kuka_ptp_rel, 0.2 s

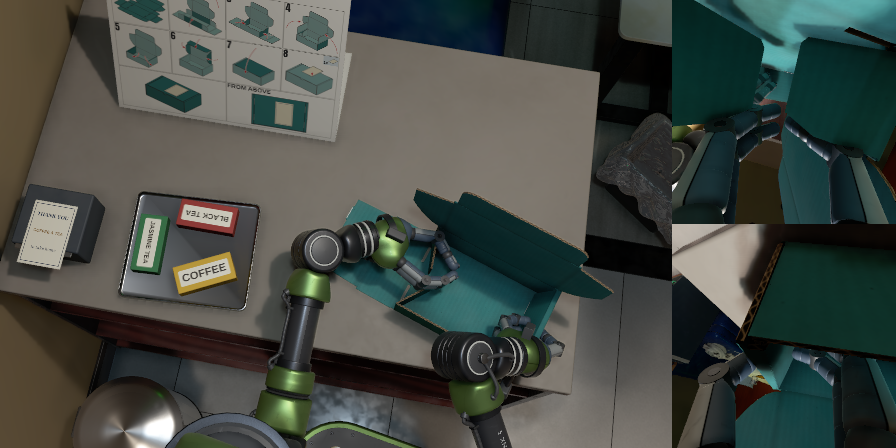R joints -40 -4 116 -66 -115 -65, 452 -114 40, 52 -22 -82, 8 97 -21, 19, tips 0 -17 143, 12 24 146, -12 15 144. L joints 8 -3 102 68 -64 -165, 499 52 74, -5 -97 -23, 99 -2 -11, 4, tips 0 10 142, 12 -12 145, -12 -11 144. Torso joints 570. Base. Camera 134 137 1365, 28 9 -96, 33 -94 0

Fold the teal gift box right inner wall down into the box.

R: PTP_REL {A1 0.23, A2 -0.10, A3 0.37, A4 -0.32, A5 0.10, A6 -0.72}
R: GRIP(4.5)
R: SET_middle({middle_x 0.0, middle_y -1.1, middle_z -0.1})
L: GRIP(14.3)
L: SET_thumb({thumb_x 0.0, thumb_y 3.2, thumb_z 0.9})
L: SET_index({index_x 0.0, index_y -1.4, index_z 0.4})
L: SET_middle({middle_x 0.0, middle_y -1.4, middle_z 0.5})
